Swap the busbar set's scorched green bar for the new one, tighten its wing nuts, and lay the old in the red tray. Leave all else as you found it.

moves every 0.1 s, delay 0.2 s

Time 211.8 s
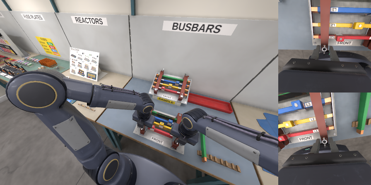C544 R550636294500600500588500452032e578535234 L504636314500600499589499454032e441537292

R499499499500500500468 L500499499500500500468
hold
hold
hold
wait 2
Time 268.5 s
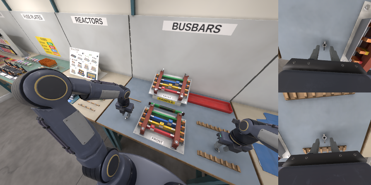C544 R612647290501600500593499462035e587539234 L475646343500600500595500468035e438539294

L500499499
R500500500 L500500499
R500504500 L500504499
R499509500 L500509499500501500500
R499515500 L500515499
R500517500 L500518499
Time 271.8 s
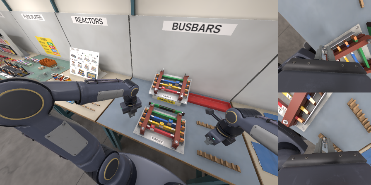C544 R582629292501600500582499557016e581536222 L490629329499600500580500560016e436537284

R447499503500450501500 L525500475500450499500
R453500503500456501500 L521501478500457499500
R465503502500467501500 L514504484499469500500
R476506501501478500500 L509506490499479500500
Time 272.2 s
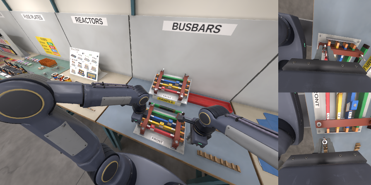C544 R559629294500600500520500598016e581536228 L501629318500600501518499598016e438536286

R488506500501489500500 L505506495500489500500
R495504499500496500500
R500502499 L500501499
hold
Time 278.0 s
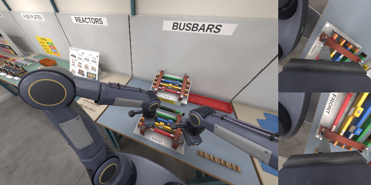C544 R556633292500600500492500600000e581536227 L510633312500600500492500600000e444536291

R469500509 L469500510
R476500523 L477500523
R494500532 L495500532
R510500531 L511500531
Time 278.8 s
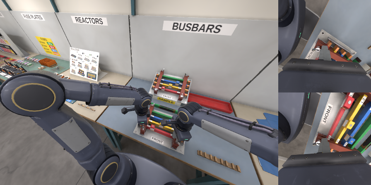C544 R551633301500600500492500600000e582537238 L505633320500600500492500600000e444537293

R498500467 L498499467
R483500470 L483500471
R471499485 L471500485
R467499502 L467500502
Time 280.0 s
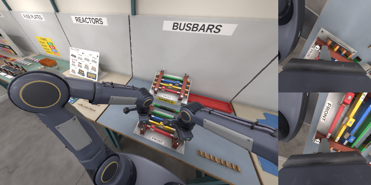C544 R553634300500600500492500600000e582537236 L507634320500600500492500600000e445537294

R488499469 L487499469
R474500480 L474500479
R467500498 L468500498
R469500514 L470500514
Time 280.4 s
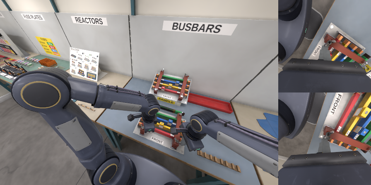C544 R553634289500600500492500600000e580536227 L507634309500600501492499600000e440536288

R483500527 L484500528
R499500532 L500500533
R517500527 L517500527
R530500514 L529500514
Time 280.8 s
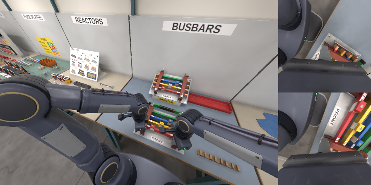C544 R544634296500600500492500600000e581537240 L499634316500600500492500600000e439536287

R533500495 L532500495
R526500480 L526500479
R510500468 L510499467
R494499467 L494499467
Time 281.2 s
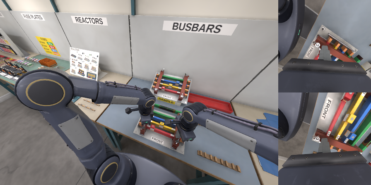C544 R555634299500600500492500600000e582537234 L509634318500600500492500600000e446537294

R480499477 L480499477
R473500491 L473500491
R480500501 L480500501
R492500503 L492500503
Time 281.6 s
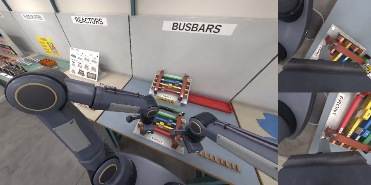C544 R552634289500600501492499600000e581536228 L506634309500600501492499600000e440536287

R500499503 L500500503
hold
hold
R500492502501499500500 L501493502500498500500
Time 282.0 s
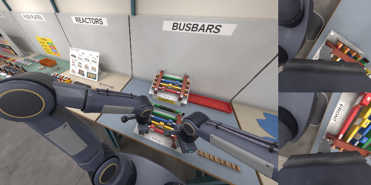C544 R549634290500600500492500600000e581536231 L503634309500600500492500600000e439536287

R501486503501497500500 L501487503500497500522
R501488504501495500500 L501488504501496499500
R501495502500494500500 L501495503501495499500
R501499502500494500500 L501499503500494500500
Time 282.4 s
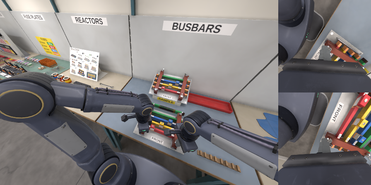C544 R549631290500600500489500599000e581536228 L503631310500600500489500599000e438536285

R501499502500494500500 L501499502500494500500
R501500502500494500500 L501499502500494500500
R501499502500493500500 L501499502500494500500
R501499502500493500500 L501500503500494501500
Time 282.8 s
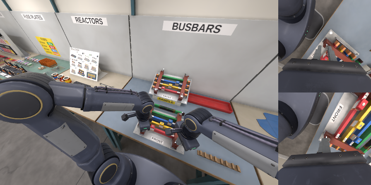C544 R549630291500600500480500598000e581536229 L503630311500600500481500598022e438536285

R501499502500494500500 L501500502500495501500e506498498
R501500502500494500500 L501500502500495500500e508496493
R501499502500494500500 L501499502501495499500e508496490
R500499502500494500500 L500499502500494500500e508496491
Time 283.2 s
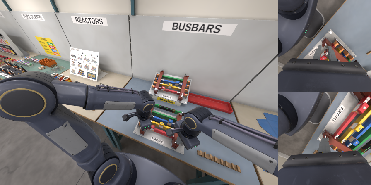C544 R550630292500600500471500596000e581536230 L504630313499600500473500596022e441535285

R500499502500494500500 L501499502500494500500e510497491
R501500502500494500522 L501499503500494500500e510497490
R501500502501493500500 L501499502501496500500
R501499502501493500528 L500499501501498500506
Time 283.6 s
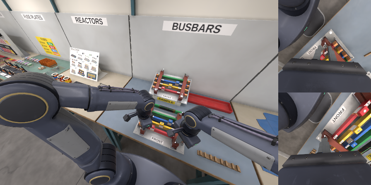C544 R550630294500600500463500593000e581536231 L504630314500600500465500594022e444534281

R500499501500495500500
L499499499
hold
hold
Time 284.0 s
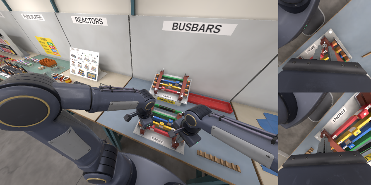C544 R550630295500600500455500590016e582536232 L505630315500600500463500593028e445534281

hold
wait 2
R500504499 L499504499
R499509499 L499509499
R499514499 L499514499
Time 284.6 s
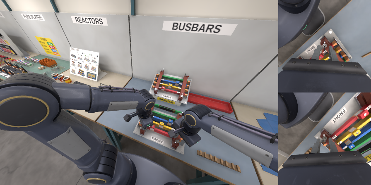C544 R550631295500600500456500590028e582536232 L504631314500600500463500593028e445534281

R500516499 L499516500e515497499
R500511499 L499512499
R500505499 L500505499
L500501499
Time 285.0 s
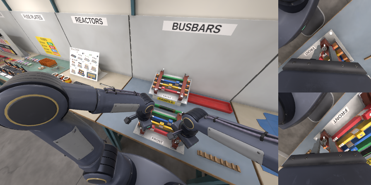C544 R550637294500600500456500590028e582537236 L504637314500600500463500593028e450533280

hold
hold
R499499499500500500496 L500499499500500500496
hold
hold
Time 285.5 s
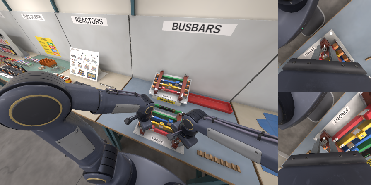C544 R550637295500600500456500590028e582537236 L504637314500600500463500593028e450533280

R500500500501500500496 L499500499500500500496
hold
R500499499500500500496 L499500499500500500496
hold
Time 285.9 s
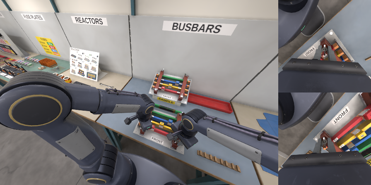C544 R550637295499600500456499590020e582537236 L504637314500600500463500593020e450533280

R499499499500500500496 L500499499500500500496
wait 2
L500499499500501500500
R499499499500505500506 L500499499500505500500
R499499499500511500500 L500499499500511500500
R500499499500522500500 L500499499500522499500
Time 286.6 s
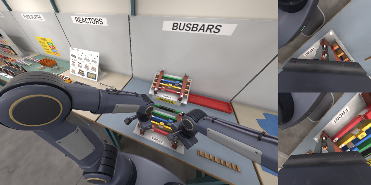C544 R550637295500600500456500590016e582537236 L504637314500600500464500593016e450533280

R500499499500533500500 L499499499500533499500
R500499499500544500500 L499499499500543500506
R499499499500550500500 L499499499500550500500
R499499499500550500500 L499499499500548500500
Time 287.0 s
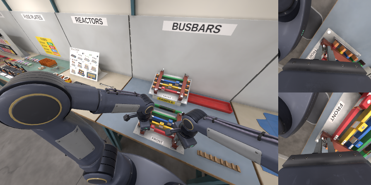C544 R550637295500600500490500600016e581537236 L504637314500600500498500600016e449533281

R499499499500544500500 L500499499500540500500
R500499499500534500500 L500499499500529500500
R500499499500523500500 L500500499500519500500
R500499499500512500500
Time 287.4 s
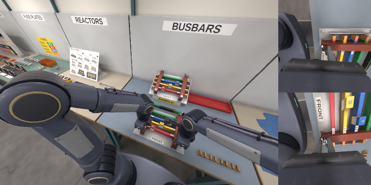C544 R550637295500600500553500585016e580536235 L504637314500600500557500582017e448533282

L500500499500503500500
L500499499500501500500
hold
hold
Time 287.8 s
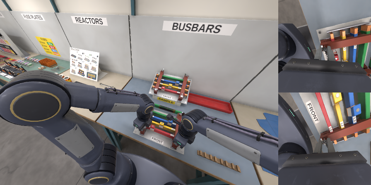C544 R550637295500600501565500576016e580536235 L504637314500600500566500575016e448533283

R500499499500523500500 L500499499500523500500
R500499499500546500500 L500500499500546500500
R500499499499557500500 L500499499500558500500
R500499499499554500500 L499499499500555500500
R500499499500536500500 L499499499500537500500
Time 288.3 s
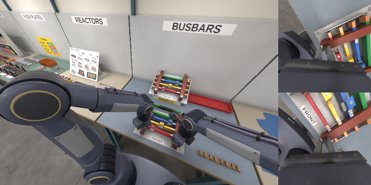C544 R550637295500600501590500544016e579536235 L504637314500600500590500544017e448534284

R500499499500516500500 L499499499500517500506
hold
hold
hold
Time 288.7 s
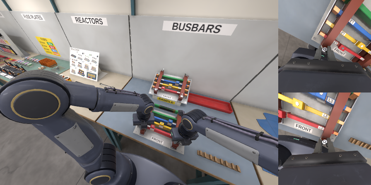C544 R550637295500600500600500504016e579536235 L504637314500600500600500505018e447534284

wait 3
R500499499500523500500
R500499499500546500500
R500499499500558499500
R500499499500555500500
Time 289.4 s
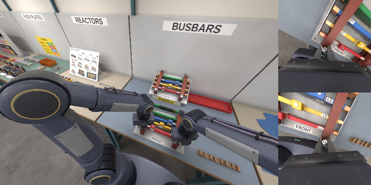C544 R550637295500600500599500485016e578535235 L504637314500600500600500505018e447534284

R500499499500537500500
hold
hold
R500499499500503500500
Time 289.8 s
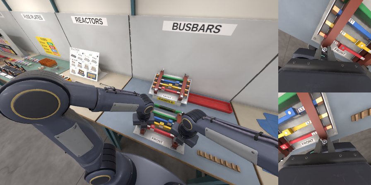C544 R550637295500600500573500432017e577535235 L504637314500600500600500504018e447534284

hold
R500499499500506500500
R500499499500520500500
R500499499500536500500
R500499499500545500500
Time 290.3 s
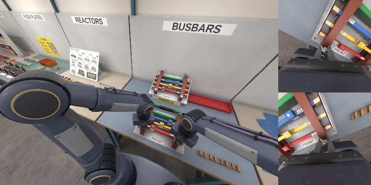C544 R550637295500600500570500428017e577535235 L504637314500600500600500504018e447534284

R500499499500545500506
R500499499500530500500
R500499499500514500500
R500499499500506500506
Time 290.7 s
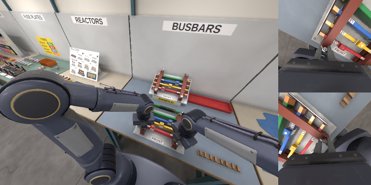C544 R550637295500600500521500402019e576535235 L504637314500600500600500504018e447534284

hold
hold
hold
R500499499500503500513 L500499499500502500515
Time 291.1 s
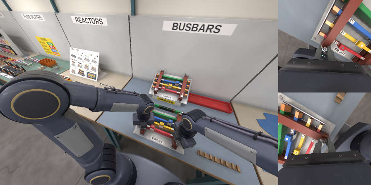C544 R550637295500600500518500402020e576535235 L504637314500600500600500504018e447534284

hold
hold
hold
hold
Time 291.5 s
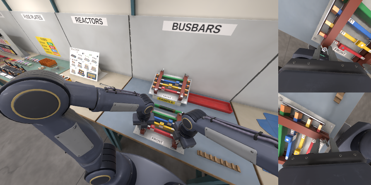C544 R550637295500600500516500401033e576535235 L504637314500600500600500503033e447534284

hold
L499500499
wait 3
R500492499 L500491499
R500484499500499500500 L500484500500499500500
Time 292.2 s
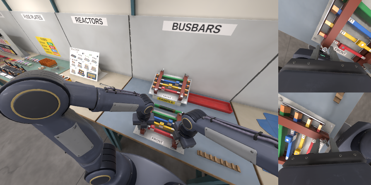C544 R550637295500600500516500401033e576535235 L504637314500600500600500502033e447534284

R500482501500496500500 L501482502501497500500
R501487503500491500495 L502486505500492500495
R503492508500481500500 L506491513500482500500
R506497513500470500500 L510497523500470500500
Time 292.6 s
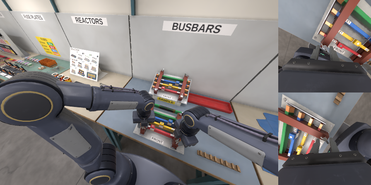C544 R551631295500600500522500402033e577535232 L505631315500600500600500507033e444534283

R509499519500457500500 L515500533500457500500e534497507
R510500523500447500500 L518500540500448500500
R510500524500442500500e498502520 L519499544501443500500
R511500525501441500500e500502520 L519499545501442500500
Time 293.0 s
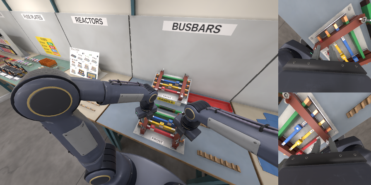C544 R554630303500600500571500429028e577535237 L510630328500600499580500560028e457533286

R511499525501439500500 L519499546501440500500
R511499525501440500500 L519500543501443500500
R510500525501441499500 L516500538501450500500
R511500525501440499500 L513499532501458499500
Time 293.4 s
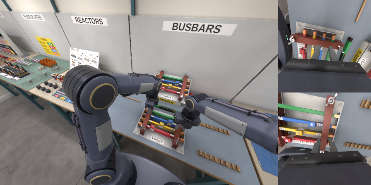C544 R558630313500600500600500506028e578537246 L518630347500600500510500600028e476536291

R510499525500439500500 L509499522501470499500
R510499525500441500500 L505500512500483500500
R510499526500440500500 L502499505500492500500
R511500525501440500500
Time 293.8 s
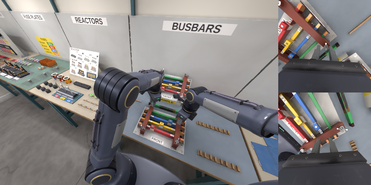C544 R563630324500600500562500578028e582541254 L523630357500600500465500594028e486540295

R510500523501443500500 L500499499
R509499521501447500500
R507499518500458500500
R505499512500471500500
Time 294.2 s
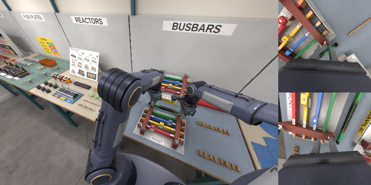C544 R567630334500600500486500599028e587546262 L523630357500600500463500593028e486540295

R503499506501484500500
R500499502501492500500
L499499499
hold
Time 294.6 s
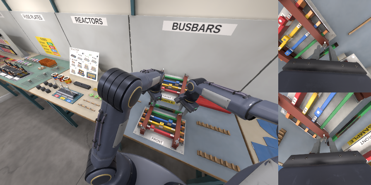C544 R569630338499600500458500591028e589548265 L523630357500600500463500593028e486540295

hold
R500504499 L499504499
R500509499 L499509499
R500514499 L499514499
R500516499 L499515500
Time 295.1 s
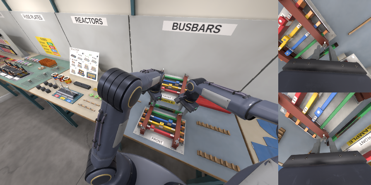C544 R569632338499600500458500591028e589549266 L523632357500600500463500593028e487540295

R499512499 L499511499
R499505499 L499505499
L499501499
hold
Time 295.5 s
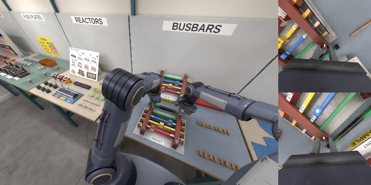C544 R569637337499600500458500591028e590550267 L523637357500600500463500593028e488541297

R500499499500500500496 L499500499500499500496
hold
L500499499
hold
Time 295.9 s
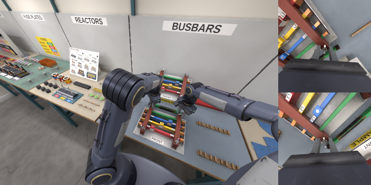C544 R569637337499600500458500591028e590550267 L522637357500600500462500593028e488541297

R499500499500500500496 L500499500500500500496
hold
R499499500500500500496 L499500499500500500496
R499499500
